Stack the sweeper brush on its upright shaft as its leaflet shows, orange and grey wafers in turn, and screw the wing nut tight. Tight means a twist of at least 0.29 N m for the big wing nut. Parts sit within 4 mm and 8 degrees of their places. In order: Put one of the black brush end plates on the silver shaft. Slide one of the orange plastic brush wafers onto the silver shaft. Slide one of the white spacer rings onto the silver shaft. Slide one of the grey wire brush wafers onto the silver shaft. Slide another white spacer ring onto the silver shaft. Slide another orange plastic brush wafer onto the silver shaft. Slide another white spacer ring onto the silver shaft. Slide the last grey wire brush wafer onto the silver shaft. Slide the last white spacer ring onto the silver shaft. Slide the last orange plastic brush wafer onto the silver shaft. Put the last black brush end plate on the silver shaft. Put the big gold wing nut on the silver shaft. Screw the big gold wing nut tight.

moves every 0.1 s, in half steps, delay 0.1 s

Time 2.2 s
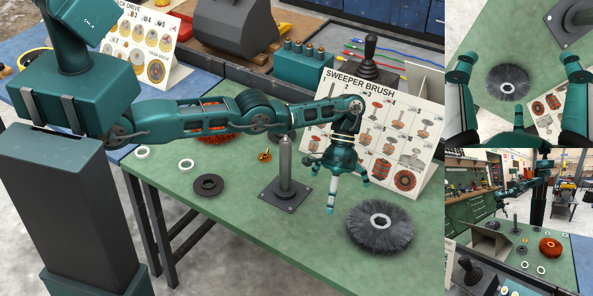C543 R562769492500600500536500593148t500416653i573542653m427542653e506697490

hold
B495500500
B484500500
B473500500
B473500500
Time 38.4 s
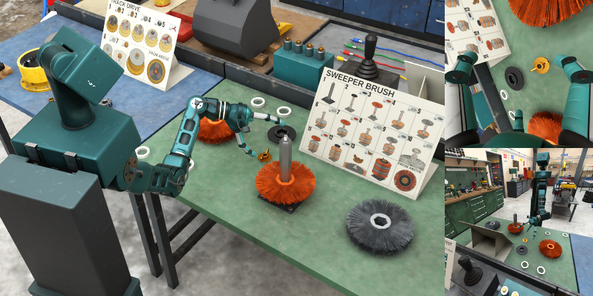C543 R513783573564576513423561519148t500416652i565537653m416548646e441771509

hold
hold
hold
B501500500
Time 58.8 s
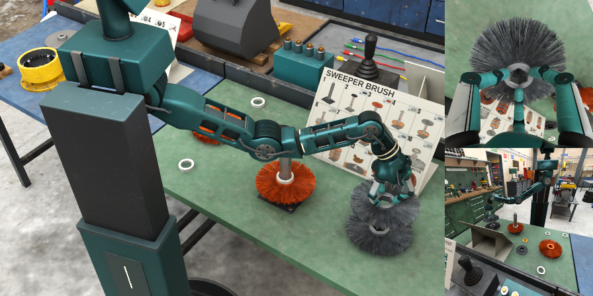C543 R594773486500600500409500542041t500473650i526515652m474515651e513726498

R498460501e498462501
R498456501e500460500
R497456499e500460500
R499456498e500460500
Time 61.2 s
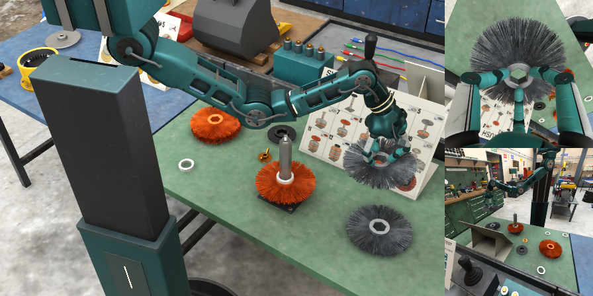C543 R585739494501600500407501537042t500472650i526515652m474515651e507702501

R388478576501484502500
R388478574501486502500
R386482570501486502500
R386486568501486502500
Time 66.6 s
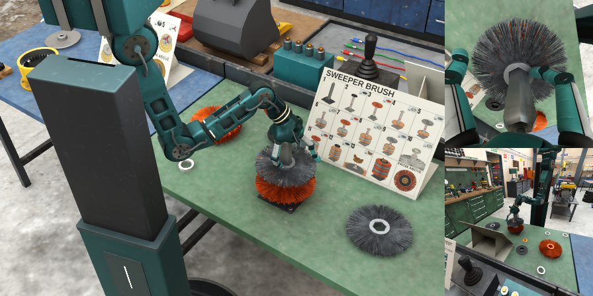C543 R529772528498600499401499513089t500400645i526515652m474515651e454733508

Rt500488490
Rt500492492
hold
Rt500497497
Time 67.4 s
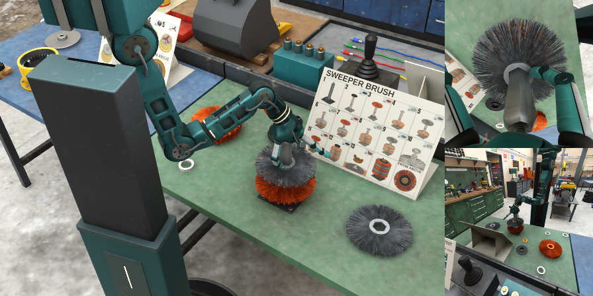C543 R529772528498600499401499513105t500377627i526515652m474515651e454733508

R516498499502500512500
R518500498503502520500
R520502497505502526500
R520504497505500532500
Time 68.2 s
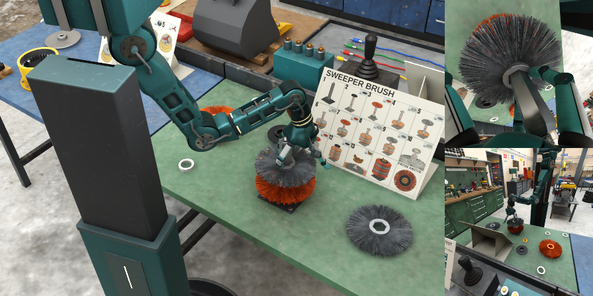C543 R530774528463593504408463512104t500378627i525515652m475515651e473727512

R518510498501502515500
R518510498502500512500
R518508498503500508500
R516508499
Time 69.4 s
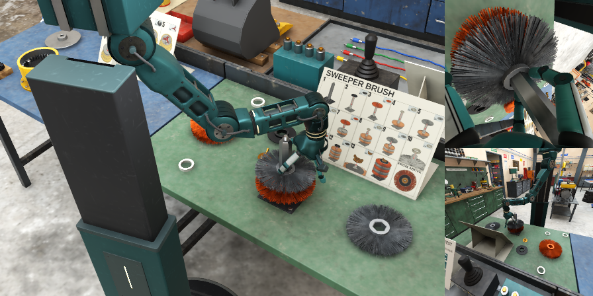C543 R530781528443582507419442511103t500378627i525514652m475514651e485721512

R518510498501502502500
R516508499501500502500
R516508499
R516510499
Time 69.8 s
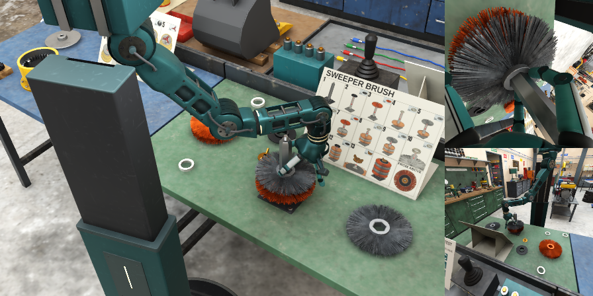C543 R530783528440579507421439511103t500377626i525514652m475515651e488719513

R516510499
R516508499
hold
hold
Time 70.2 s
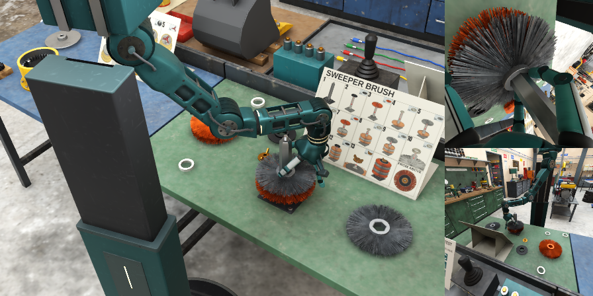C543 R530784528440579508421439511103t500377626i525514652m475514651e488719513

Ri500500498m500500498
Ri513507500m488507500
hold
Ri514508500m486508500
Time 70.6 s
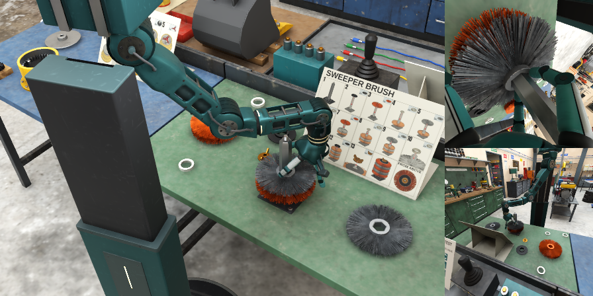C543 R531785528440580507421440511107t500377626i527516651m473516650e488719513

R502502499i513508500m486508500
Ri506503500m494504501
Ri501500501m499501501
Rm503498501
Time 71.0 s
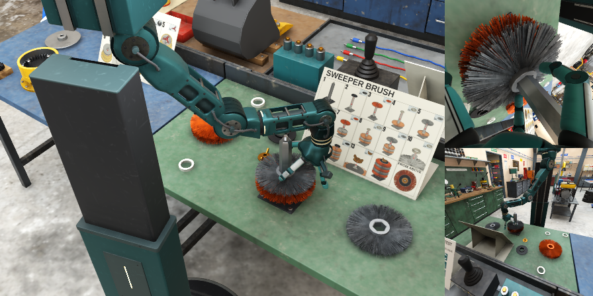C543 R533786528440580508421440511131t500377626i543525651m457525651e489719513

Ri498499501
hold
Rm501500501
R498500501
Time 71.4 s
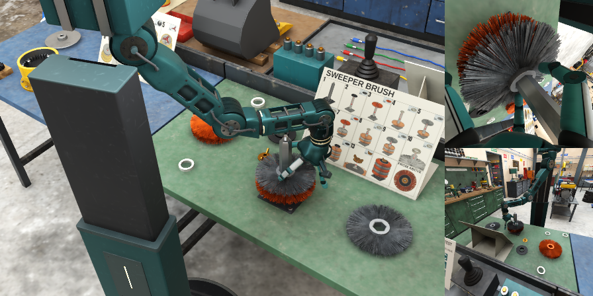C543 R533786528440580507421440511128t500377626i541524652m460523652e489719513

R500496500
R510480499
R525462498
R533452497497496497500
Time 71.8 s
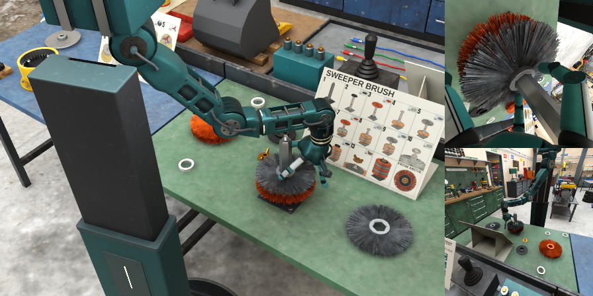C543 R533784528440580507421440511127t500377626i541523652m460523653e490718513

R538450500494488494500
R541460516489476480500
R543474532485468469500
R533486548487468467500
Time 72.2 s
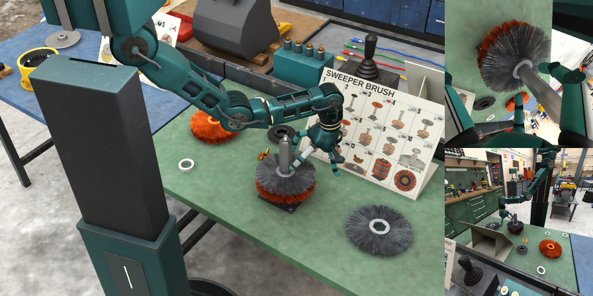C543 R542774528446584499416446506127t500377626i541523652m460523653e493715515

R523494562488470466500
R504500575489474468500
R484504584492478469500
R457508591495480468500
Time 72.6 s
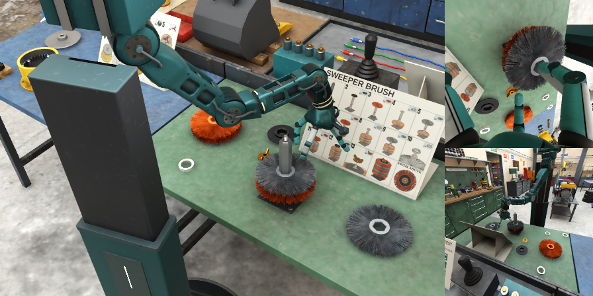C543 R547773540470593481406468490127t500377626i541523652m460523653e487717523

R430514593495482468500
R406518585499484471500
R392522574501484472500
R384524562506486475500
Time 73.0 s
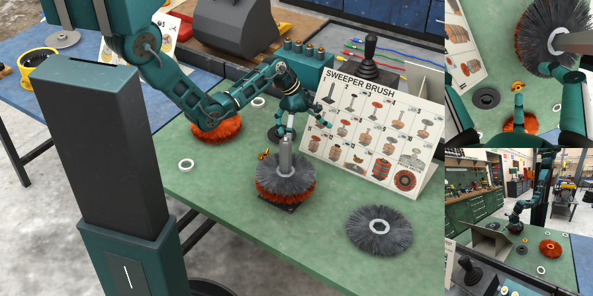C543 R535775559496597475403490478127t500377626i541523652m460523653e469725528

R381524553509486476500
R378524545512484479500
R376524540513480481500
R375524536516478484500
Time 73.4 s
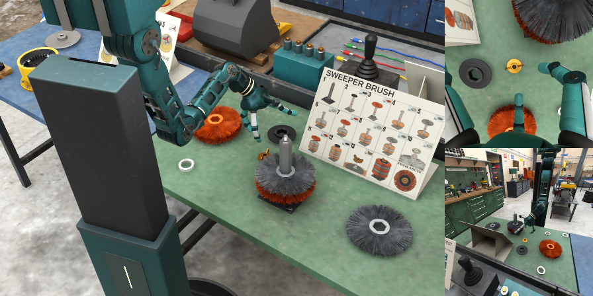C543 R510780572517597481406510467127t500378626i541523652m460523653e450732520

R372524533521476487500
R372524526521474489500
R372524522525472492500
R374522520526468495500
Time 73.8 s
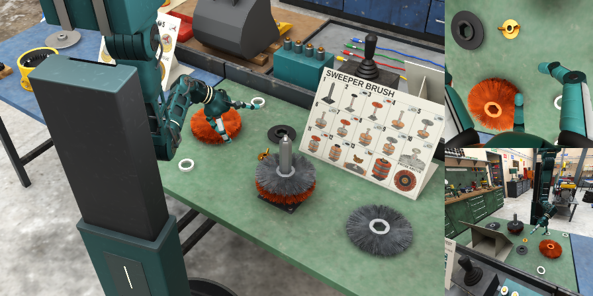C543 R483785580531595499416527453127t500378626i541523652m460523653e440734507

R373522518528466497500
R372524514529464499500
R370524510530460502500
R372524507529456505500
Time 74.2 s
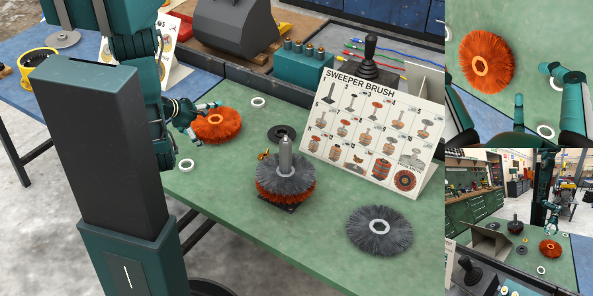C543 R455789584533591526431542441127t500378627i541523652m460523653e442734496

R373524505530456507500
R378526501529456509500
R386526499527458510500
R412522496518466509500
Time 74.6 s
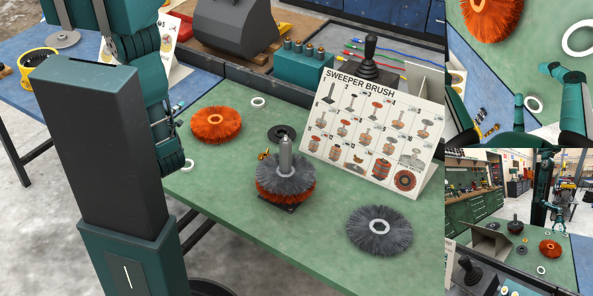C543 R428794586517582554450555433127t500378627i541523652m460523653e447734494

R442518496511476507500
R472510499506488504500
hold
hold
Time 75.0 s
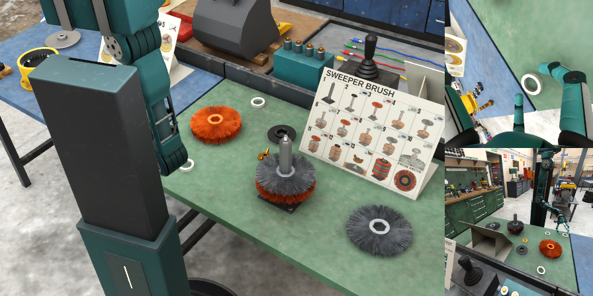C543 R413797585503577564460560430127t500378627i541523652m460523653e448734495

hold
hold
hold
R503502501
hold
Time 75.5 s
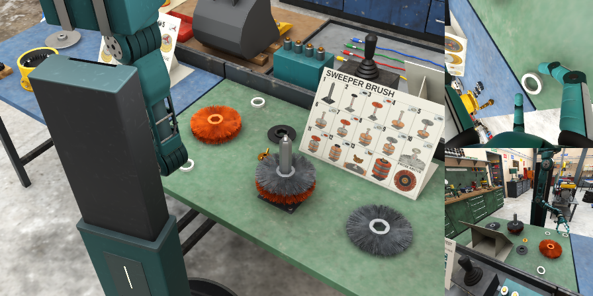C543 R413797586502577564460560430127t500378627i541523652m460523653e448734495

hold
hold
Rt500523519i487493501m483510500
Rt500531523i492495503
Rt500530521i491495503m485509500
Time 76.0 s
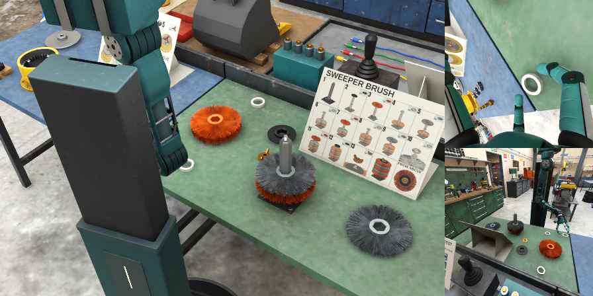C543 R414797586502577564460560430122t500389637i536521653m452527653e448734495

Rt500519510i489494501m493504499
Rt500510504i487493499
Ri486492498
Ri487492497
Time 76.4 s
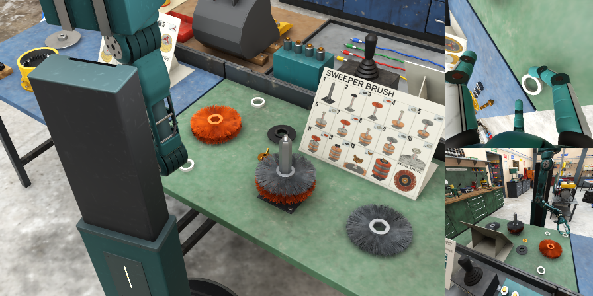C543 R414797586502577564460560430103t500415652i523513655m442534653e448734495

Rt500499500
Rt500498500
Rt500498500
Rt500498500
hold
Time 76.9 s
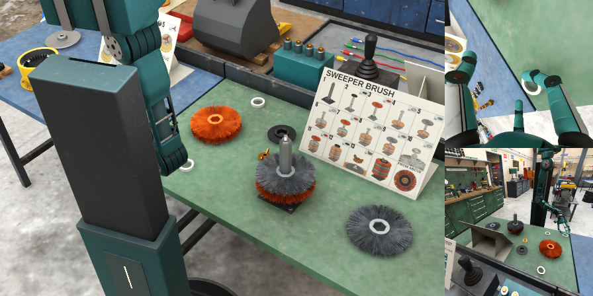C543 R414797586503577564460560430096t500413652i512507652m442534652e448734495

R500502500
R500514500
R498526501
R498532501501500502500
R498532501
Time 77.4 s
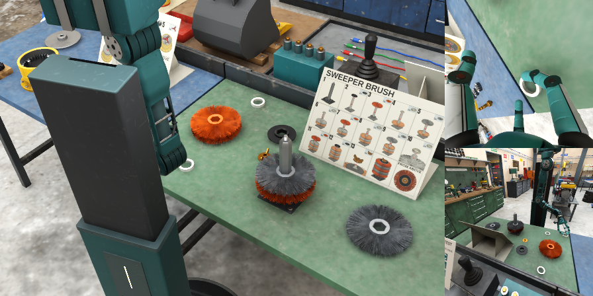C543 R414800586503577564460560430096t500412652i512507652m442534652e447734496

R500526500
R500516500
R500508500
hold
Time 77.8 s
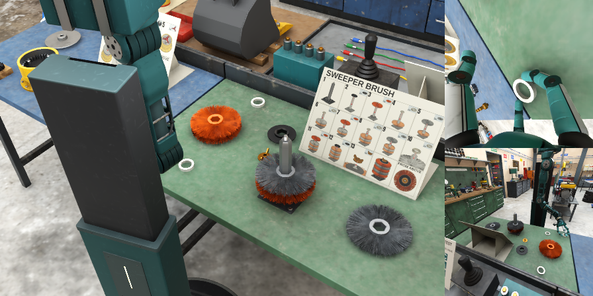C543 R413806586502576564460560431096t500412652i512507652m442534652e444734499

hold
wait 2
Rm508495500
Rm517490500
Rm517490500
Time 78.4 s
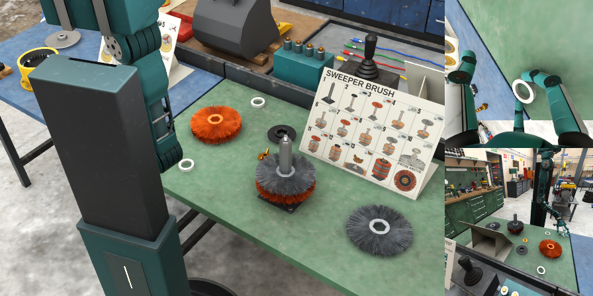C543 R413806586502576564460560430095t500412652i512507652m443533652e444734499

Rm514492500
Ri498499500m519489498
Ri496498500m520489498
Ri494497499
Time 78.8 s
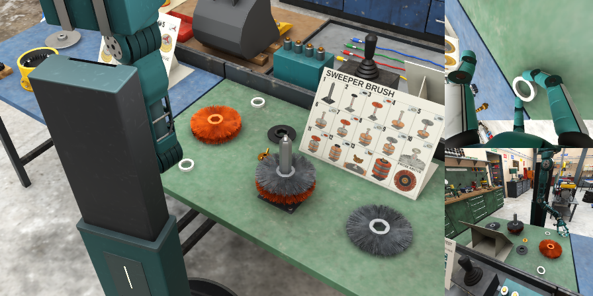C543 R413806586502576564460560431089t500412652i514508653m453527653e444734499

Ri491495497
Ri489494495
Ri487493493
hold
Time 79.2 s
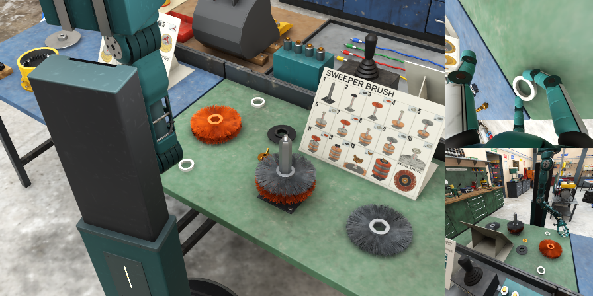C543 R413805586502576565460560431089t500412652i514508654m453527653e444734499

hold
R500490500
R502476499500502500500
R504460499499508498500
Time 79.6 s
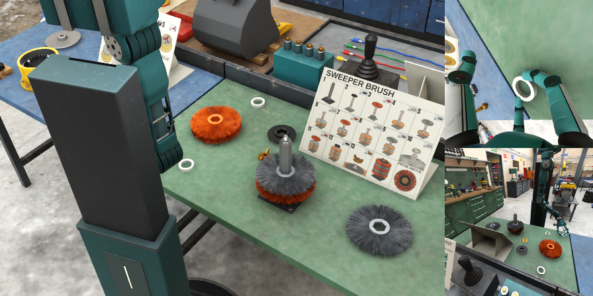C543 R413805586502577564460560430089t500412652i513508653m453527653e445734498

R513450496501516497500
R537444492501528496500
R565442486498540494500
R591438482498548494500
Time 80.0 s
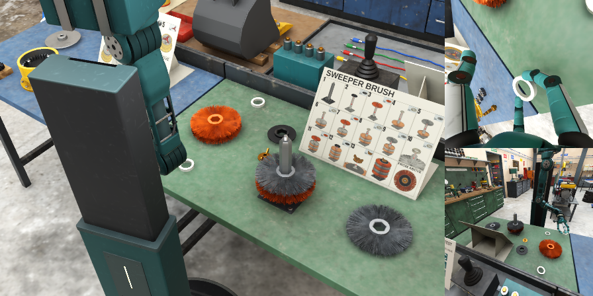C543 R418795585511576564453560436089t500412652i513508653m453527653e447734496

R606436477499554496500
R613436472499556498500
R614436470501558497500
R611436467501558496500
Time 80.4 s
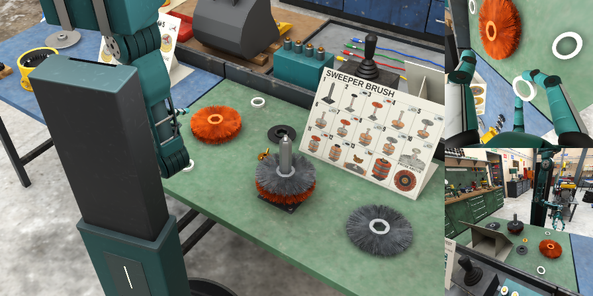C543 R439782580535577554433561456089t500412652i513508653m453527653e449733492

R610436463499560496500
R611436458499560498500
R609434455499560498500
R605434450501558497500
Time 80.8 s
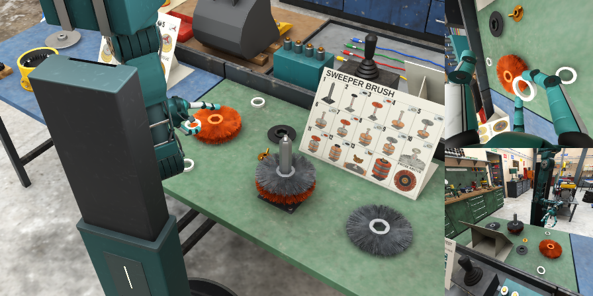C543 R464768571554577534421561487089t500412652i513508653m453527653e446733489

R604434446501558496500
R602434440501558496500
R601436436501558496500
R600436434501558496500
